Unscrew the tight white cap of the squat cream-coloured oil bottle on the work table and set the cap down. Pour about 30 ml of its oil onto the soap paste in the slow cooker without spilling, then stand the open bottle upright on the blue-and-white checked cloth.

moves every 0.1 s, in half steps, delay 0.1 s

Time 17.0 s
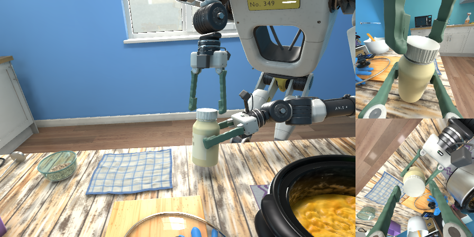C526 R517569404494597475584491446084e499477491 L512589399405520477482523596083e663576419

R498510497
hold
hold
R502500499500500500460
R502500499500500500460
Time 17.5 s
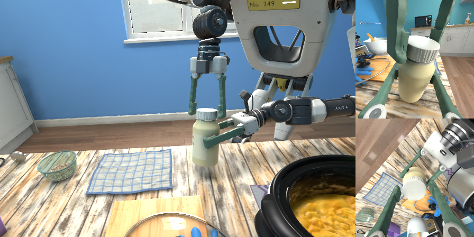C526 R517572404494597475584491446084e499479490 L512589399405520477482523596083e663576419

R500500500501500502460
R500498500500500500460
R503498501500500500490 L501498502499500498500
R501498502500500500490
R500500500500500500490
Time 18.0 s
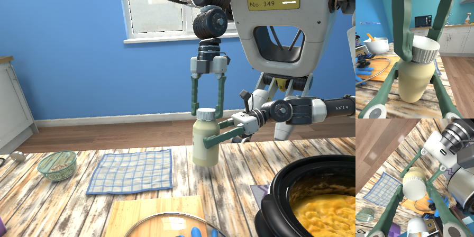C526 R517572404494597475584491446062e500479490 L512589399405520477482523596083e663576419

hold
hold
hold
hold
hold
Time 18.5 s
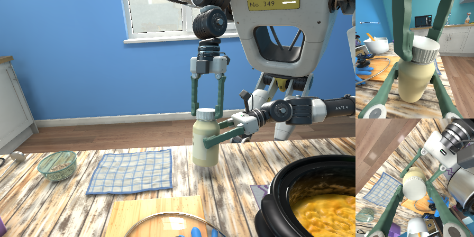C526 R517572404494597475584491446062e500479490 L512589399405520477482523596083e663576419

R500498500501486504500
R501496502501468509500
R501496502503448515500
R502498499504434519500e510476498 L500500500
R502498499505424521500
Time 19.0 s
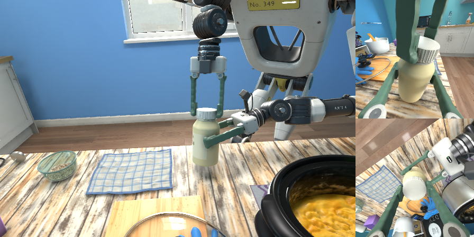C526 R517571404494597475596499471062e500478490 L512589399405520476481523595083e663576420

R500498500505422521500
R500498500505422521500e501492502 Le502500496
R498496501505422521500e497500499
R498498501505420521500e498502501
R498498501505420521500e498502501
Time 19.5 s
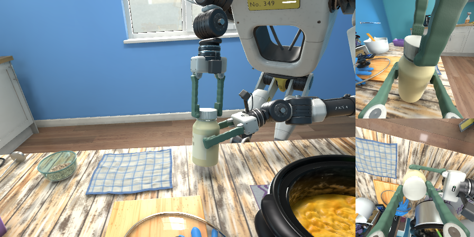C526 R517571404494597475588517544062e501474490 L511589399405520477482523595083e663575419

R500498500505422521500e499502498
R500498500505422521500
R500498500505422521500e502498499
R499496498503420522500e498502501
R497498499505420521500e500504500
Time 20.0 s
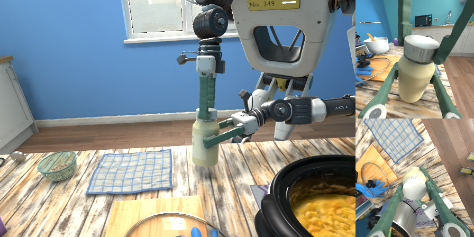C526 R517571404494597476530525592062e501474490 L511589398405521477482523596083e662576419

R497498499505422521500e499502498
R500498500503422522500
R499498498503422522500e500496500
R499498498505422521500e500502500 Le504500502
R499498498505422521500e499502498
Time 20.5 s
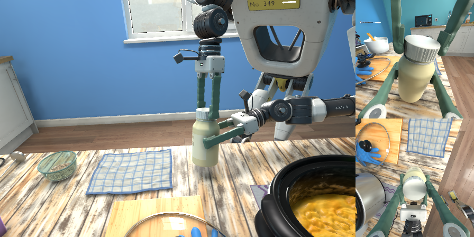C526 R517571404494597476455519587062e501474490 L511589398405521477482523596083e662575419

R499498498505420521500e499502498
R499498498505420521500
R499496498502422520500e500494500 Le501498502
R499498498503422522500e497502499
R499500498505420521500e501504497
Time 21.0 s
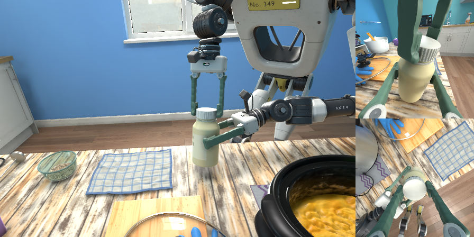C526 R517571404494597475405502532062e501474490 L511589398405521477482523596083e662576419

R499500498505420521500e499502498
R501500497505422521500e500502500 Le500504500
R502498499505422521500
R501496497503422522500e502494499
R502498499505420521500e499506498
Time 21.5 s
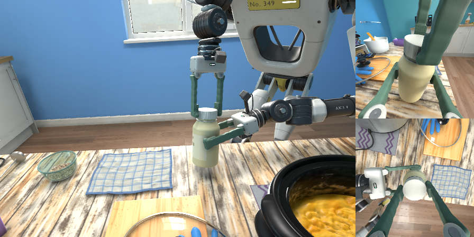C526 R517571404494597476410484459062e501474490 L511589398405520477482522596083e663575419

R501500497505420521500e501504497
R501500497505422521500e500502500 Le501500502
R502496496503422522500
R504500499505420521500e503498498
R504500499505422521500e499504498
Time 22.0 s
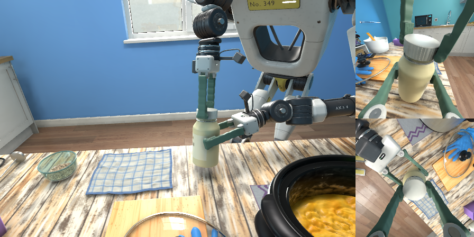C526 R517571404493597475467474409062e501474490 L512589398405521477482523596083e663575419

R502500499504430517500e498504501 Le499502498
R502500499505442514500e499502498
R502496499501464509500 Le499498503
R504494502499486503500
R503488501
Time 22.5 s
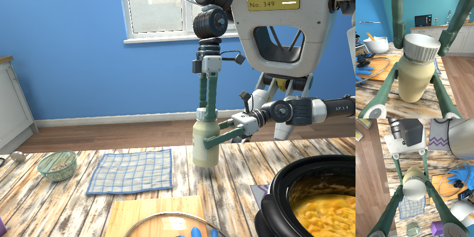C526 R517571404493597475519477405062e501474490 L512589398405520477482523596083e663576419

R502492503
R501490502
hold
hold
hold
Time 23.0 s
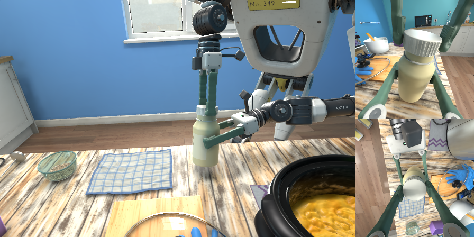C526 R517569404494597475519476405062e501472491 L512589399405520477482523596083e663576419

R504482502
R503466505
R506464508
R504472512 L502496499
R500480517 L510496493
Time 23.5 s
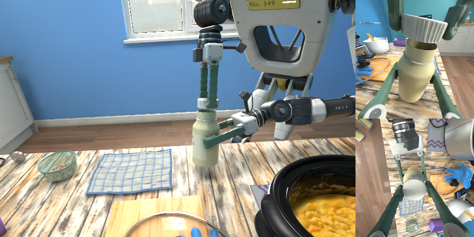C526 R518563406494597475519476405062e500469492 L511589399405520477482524595083e663576419

R499486523 L522496482498502501500
R501490526502500499500 L543496468498502504500
R503496525504500499500 L562494452496500505500
R499516520504500499500 L575492443495500506500
R500538514506500498500 L580490440496502505500
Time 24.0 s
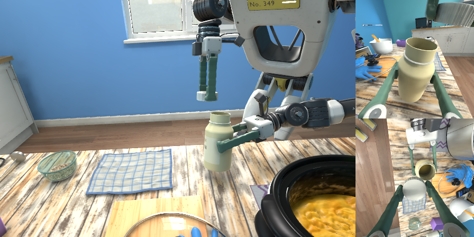C526 R518560412494597476519478404062e497466495 L522588390404517477482525595083e672573416

R500562510508500497500 L577494442496502505500
R500578507508498497500 L567494446496500505500
R499590506506500498500 L549494461495500503500
R499596503508500497500 L528494478
R500602500508500497500 L513498491
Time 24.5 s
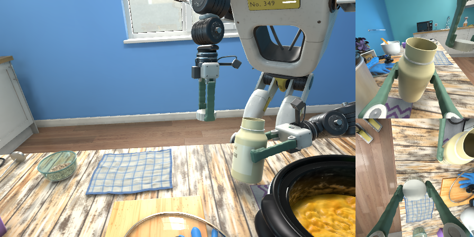C526 R517580414497599483519484403062e497476492 L540587377403513478482528594083e689564410

R499602498508500497500e517586483
R501594497505500497500e516600484
R499588498506500498500e525594487
R500574500506500498500e531570486
R502560499504500499500 L500498500
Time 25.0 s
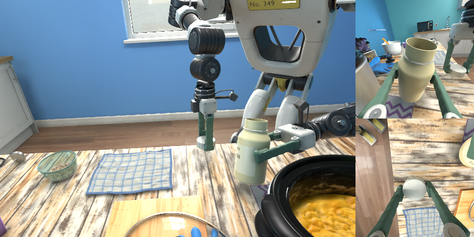C526 R517607414500600491518491402062e503499487 L541587376403513478482528594083e690563409

R502540499503500501500
R502526499502500499528
R500512500
hold
hold
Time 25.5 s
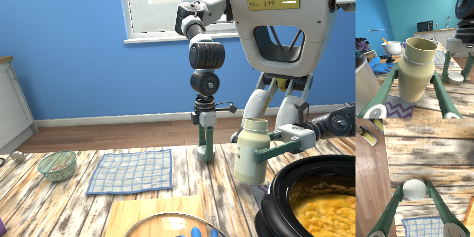C526 R518615413501600493518493402068e509507484 L541587376403513478482528594083e690563409

hold
hold
hold
hold
R499492503494502499500 L500496500503500501500
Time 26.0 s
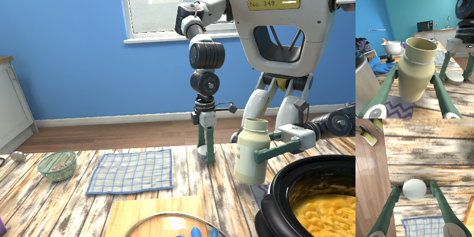C526 R518615413501600493518493402090e509507484 L541587376403513478482528594083e690563409

R499482503492506498500e460482523 L502492499506498501500
R497470502490508500500e460466520 L501484497507496500500
R498458501489504505500e465454517 L502480496511496502500
R499434506487504506500e457436525 L503474493516494501500
R493414515486506507500 L504470492520492501500
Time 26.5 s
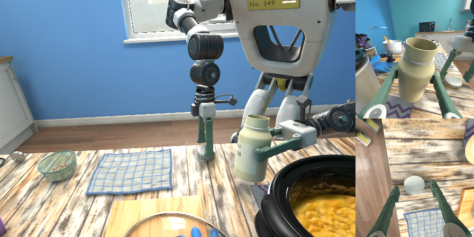C526 R517607414499599485514485402090e501501489 L541584375404514476479520596083e690563409

R481408533485506510500 L503460491526490502500
R470418552487504509500 L503456491530488501500
R461436571487504509500 L502452489533488502500
R455454582488504508500 L504452488533488502500
R453464586487504506500 L506452484533488502500
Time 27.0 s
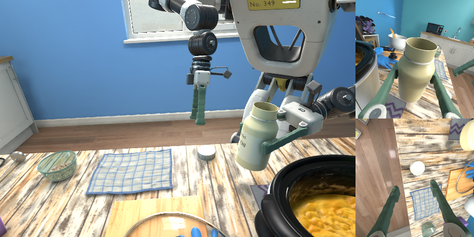C526 R510586427488595471511472405090e484484503 L542573372407521471469493595083e691561407

R451468587488504508500 L507452483533488502500
R451470590490504507500 L507452478534486503500
R452470589490504507500 L507456478536486502500
R451470587490504507500 L509458474534488501500
R451470587490504507500 L509460472534488501500
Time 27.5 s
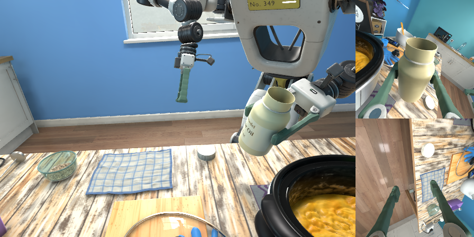C526 R496577451481590460510462408090e468478529 L544561367410529468459463583083e690555400

R451470587491504508500 L510464469534488501500
R453472583493504507500 L512466465534486501500
R466480563493502505500 L514472461536486502500
R478486539 L513476459536486502500
R488492518499502503500 L514480456534488501500
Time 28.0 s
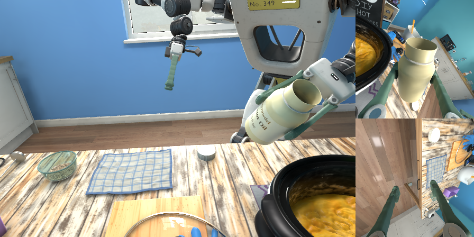C526 R485570472475585454510455411090e461478558 L547552358413539469450438561083e687546392

R496498505 L517484454534488501500
R502502499500500500500 L517490454536486502500
L515494458536486502500
R499500503 L510498469534490503500
L506502481531494506500
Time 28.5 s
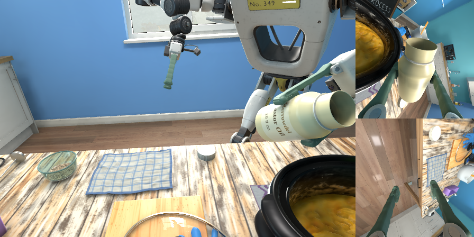C526 R484569473474585453510454412090e460478562 L551549346416547473446422532083e684540386

R500500500 L503510493527496508500
L500510500523498508500
L499508503519500506500
L501506502513500505500
L501504502511500505500
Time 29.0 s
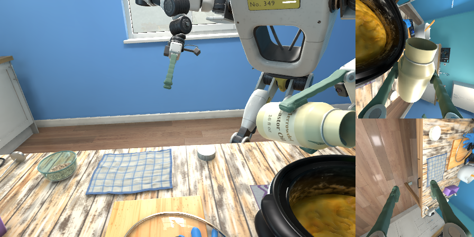C526 R484569473474585453510454412090e460478562 L551552344413547482451414512083e683540386

L501502502507500503500
L500500500
hold
hold
hold
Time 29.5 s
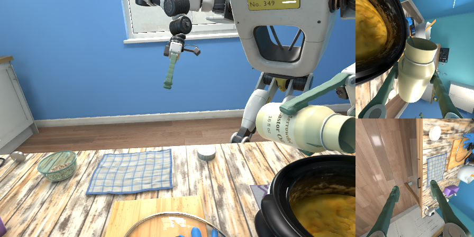C526 R484569473474585453510454412090e460478562 L551553344413546484452413509083e683541387

L501500502507502503500
L499502503511502505500
L499502503511502505500
L498500501509500503500
hold
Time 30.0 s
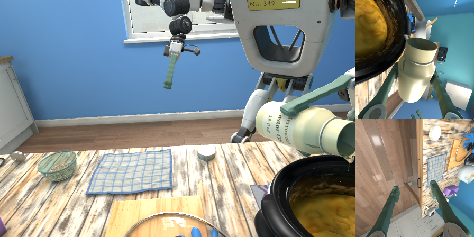C526 R484569473474585454510454412090e460478562 L551553345411544488455411503083e682542387

hold
hold
hold
hold
hold
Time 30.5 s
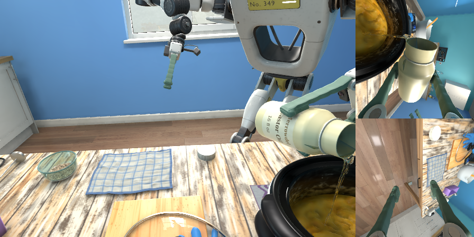C526 R484569473474585453510454412090e460478562 L551553345411544488455411502083e682542387

hold
hold
hold
hold
hold
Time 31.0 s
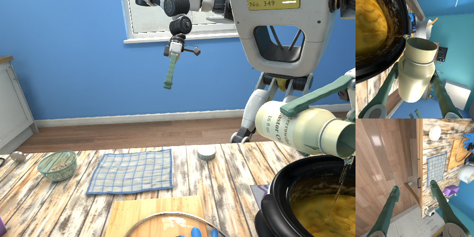C526 R484569473474585453510454412090e460478562 L551553345411544488455411502083e682542387

hold
hold
hold
hold
hold
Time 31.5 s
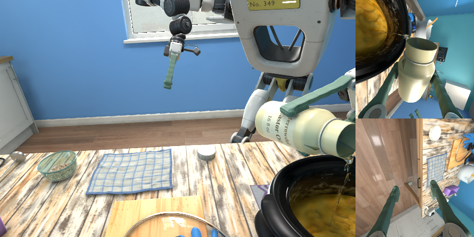C526 R484569473474585453510454412090e460478562 L551553345411544488455411502083e682542387

hold
hold
L501498502497500499500e497504502
L501496502493500497500
L501496502493500497500
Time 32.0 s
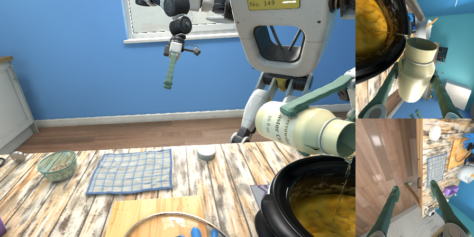C526 R484569473474585453510454412090e460478562 L551553345411545487455411504083e682542387

L500494500494500499500
L500496500497500499500
hold
hold
hold
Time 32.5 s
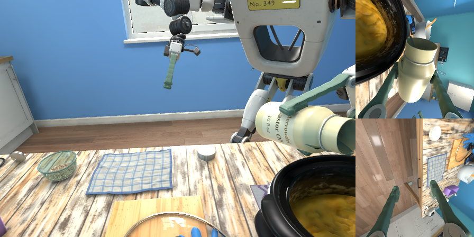C526 R484569473474585454510454412090e460478562 L551553345412545486453412507083e682542387

hold
hold
hold
hold
hold
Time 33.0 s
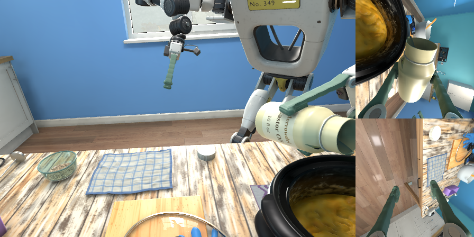C526 R484569473474585453510454412090e460478562 L551553345412545486453412507083e682542387

hold
hold
hold
hold
hold
